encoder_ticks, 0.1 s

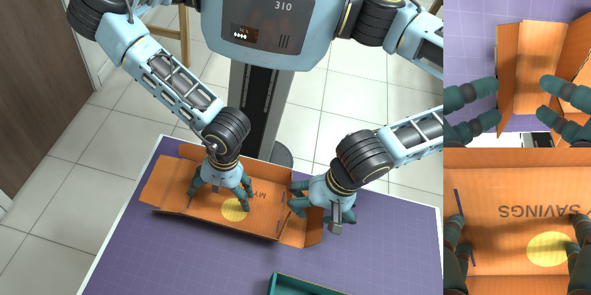R joints 108 10 -119 93 108 -65 -16, 436 2 14, 0 0 -100, 0 100 0, 112, tips 19 -64 132, 19 66 131, -19 66 131, -19 -65 132. L joints 99 58 -105 113 -85 77 -32, 436 207 40, 0 -10 -99, 7 -99 10, 35, tips 19 28 112, 19 -24 108, -19 -23 107, -19 28 112. Torso joints 597. Base. Camera 787 75 677, -58 -13 -81, -28 96 5
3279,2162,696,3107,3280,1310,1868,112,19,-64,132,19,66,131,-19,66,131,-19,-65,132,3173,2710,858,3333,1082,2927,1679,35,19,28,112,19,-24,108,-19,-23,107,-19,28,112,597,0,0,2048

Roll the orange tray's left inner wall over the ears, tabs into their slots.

3266,2157,687,3102,3272,1320,1869,100,18,-61,134,19,60,133,-19,62,133,-19,-57,134,3179,2754,848,3333,1067,2944,1964,37,19,28,112,19,-27,111,-19,-25,110,-19,28,112,597,0,0,2048
